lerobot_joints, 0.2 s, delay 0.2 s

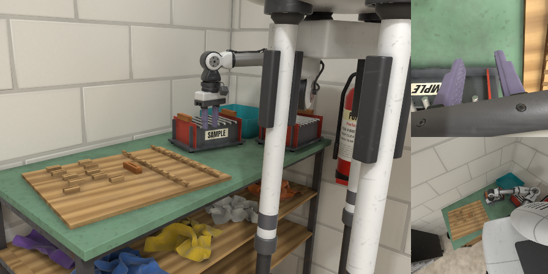R joints 55 100 -83 135 102 -88 64, 568 78 125, 0 -1 -100, -27 96 -1, 38. Torso joints 687. Base. Camera -523 687 413, 85 -46 -26, -47 -88 2
{"j1.pos": 54.7, "j2.pos": 100.2, "j3.pos": -83.2, "j4.pos": 134.6, "j5.pos": 102.0, "j6.pos": -88.3, "j7.pos": 64.3, "grip.pos": 34, "t1.pos": 687.2, "forward.pos": 0.0, "left.pos": 0.0, "turn_left.pos": 0.0}

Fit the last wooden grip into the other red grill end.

{"j1.pos": 33.8, "j2.pos": 100.5, "j3.pos": -87.5, "j4.pos": 130.0, "j5.pos": 99.5, "j6.pos": -85.0, "j7.pos": 81.2, "grip.pos": 34, "t1.pos": 687.2, "forward.pos": 0.0, "left.pos": 0.1, "turn_left.pos": 0.0}
